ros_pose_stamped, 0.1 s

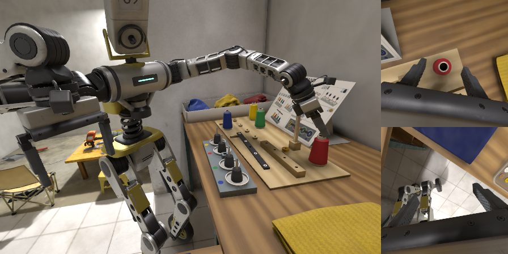R 310 -347 1037, 0 0 -100, 0 -100 0, 110. L 668 261 948, 48 14 -87, 29 -96 0, 72. Base. Camera 681 -445 1208, -60 72 -35, 79 61 -9
right_pose: {position: {x: 0.3105, y: -0.3473, z: 1.0374}, orientation: {x: 1.000, y: 0.000, z: 0.000, w: 0.000}}
right_gripper: {position: 0.1100}
left_pose: {position: {x: 0.6684, y: 0.2608, z: 0.9477}, orientation: {x: -0.956, y: -0.140, z: -0.256, w: 0.038}}
left_gripper: {position: 0.0720}
base: {forward: 0.0000, left: 0.0000, turn_left: 0.000}

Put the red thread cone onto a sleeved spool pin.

right_pose: {position: {x: 0.3103, y: -0.3474, z: 1.0374}, orientation: {x: 1.000, y: 0.000, z: 0.000, w: 0.000}}
left_pose: {position: {x: 0.6825, y: 0.2649, z: 0.9486}, orientation: {x: -0.956, y: -0.133, z: -0.257, w: 0.036}}
base: {forward: -0.0002, left: 0.0000, turn_left: 0.000}
